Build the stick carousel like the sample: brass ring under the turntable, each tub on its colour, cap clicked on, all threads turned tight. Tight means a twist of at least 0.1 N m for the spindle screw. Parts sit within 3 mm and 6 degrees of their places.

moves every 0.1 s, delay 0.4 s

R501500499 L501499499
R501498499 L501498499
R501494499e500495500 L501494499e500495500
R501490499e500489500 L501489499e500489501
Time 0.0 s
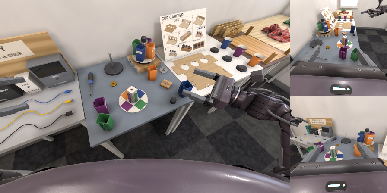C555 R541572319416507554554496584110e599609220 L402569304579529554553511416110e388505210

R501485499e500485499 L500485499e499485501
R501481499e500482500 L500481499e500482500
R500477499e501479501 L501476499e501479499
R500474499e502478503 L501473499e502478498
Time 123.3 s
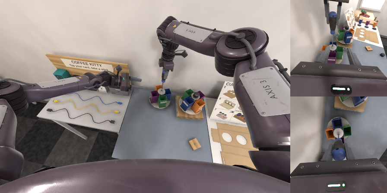C555 R532622376501600500490500401033e558537308 L496625362593534514515500401052e398562290

R501503498501557500500e497504501
R501503498501557500500e496502500
R501503498500553500500
R501503498500533500500
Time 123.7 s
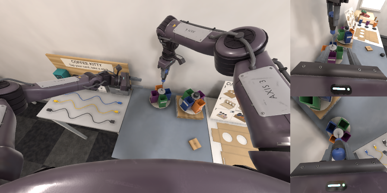C555 R532622376501600499425500434033e558537308 L496625362593534514515500401052e398562290

hold
hold
R502503497501501501500
hold
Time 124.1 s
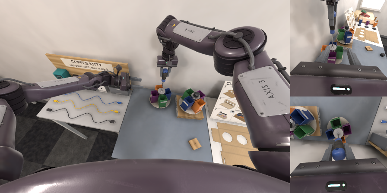C555 R532621376500600499400500506033e558537308 L496624362593534514515500401052e398562290

hold
R501499498500500500500
R501495498500496500500
R501495497500476500500e494492499
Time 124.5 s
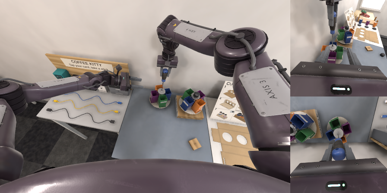C555 R532621376500600499401500511033e558538308 L496624362593534514515500401052e398562290

R501496497501455500500
R502498496501446500500
R502499497500445500500
R502499497500444500500
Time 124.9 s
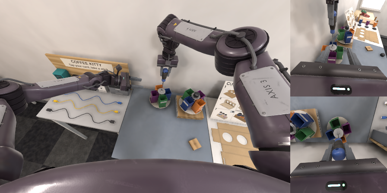C555 R532620376500600499400500504033e558537307 L496625362593534514515500401052e398562289

R502499498500444499500e493500500
R502500498500444499500e494505501
R501500498500444500500e496505501
R501499498500444500500e496504501
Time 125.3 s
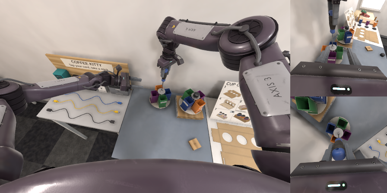C555 R532620376500600500429500430033e558532307 L496625362593534514515500401052e398562289

R501498498500444500500e495504501
R501499498500444500500e495504501
R501499498500444500500e496505501
R502500498500444500500e496505501
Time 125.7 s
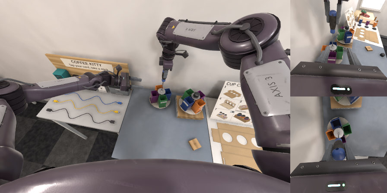C555 R532621376501600500517500401033e559531306 L496625362593534514515500401052e398562289

R502500498500444500500e495504501
R501499498500444500500e495504501
R500499497500444500500e496504501
R500499497500443500500e495504501
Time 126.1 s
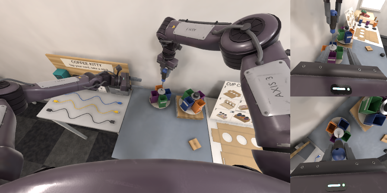C555 R532620376501600501579500439033e559531306 L496625362593534514515500401052e398562289

R501499498500443500500e495505501
R501499498500444500500e494505501
R501499497500444500500e494504501
R500499497500444500500e494503501
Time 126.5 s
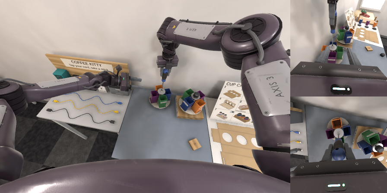C555 R532621376500600501598500520033e559531306 L496625362593534514515500401052e398562289

R501500497500448500500e494503501
R501504497500467500500
R501506497500492500500
R501504497500522500500
